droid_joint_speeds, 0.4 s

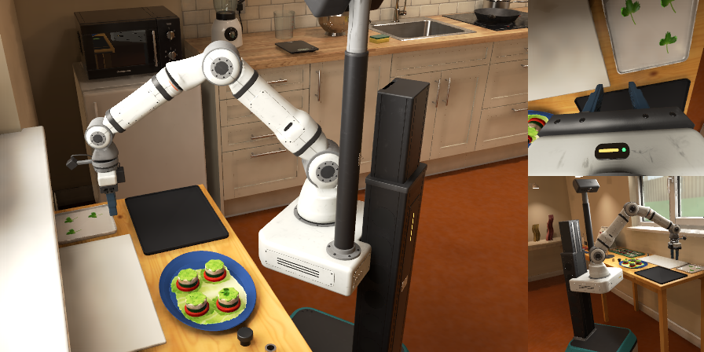R joints -36 38 87 0 56 -11, 544 352 94, -1 -1 -100, 73 -69 0, 46. Torso joints 392. Base. Camera -535 1289 870, 47 -76 -45, -85 -52 -1

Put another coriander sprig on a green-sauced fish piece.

[0.25, 0.40, -0.72, 0.00, 0.31, -0.32, 0.58, 0.000, 0.000, 0.000, 0.000]
